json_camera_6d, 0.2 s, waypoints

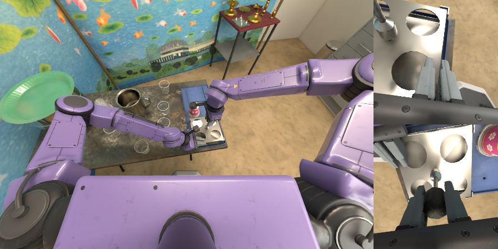R 113 -20 625, 0 45 89, -20 -88 44, 29. L 84 95 677, 73 19 65, 16 88 -44, 11. Base. Head 0 63. Camera 697, 0 -45 -89
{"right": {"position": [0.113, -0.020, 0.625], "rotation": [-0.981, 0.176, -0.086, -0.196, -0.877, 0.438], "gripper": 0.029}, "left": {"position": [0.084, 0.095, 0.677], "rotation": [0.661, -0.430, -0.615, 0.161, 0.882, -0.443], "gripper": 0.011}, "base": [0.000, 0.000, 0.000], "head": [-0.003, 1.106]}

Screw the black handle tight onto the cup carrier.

{"right": {"position": [0.113, -0.017, 0.633], "rotation": [-0.981, 0.176, -0.086, -0.196, -0.877, 0.438], "gripper": 0.000}, "left": {"position": [0.085, 0.095, 0.678], "rotation": [0.661, -0.430, -0.615, 0.160, 0.882, -0.444], "gripper": 0.000}, "base": [0.000, 0.000, 0.000], "head": [-0.003, 1.105]}
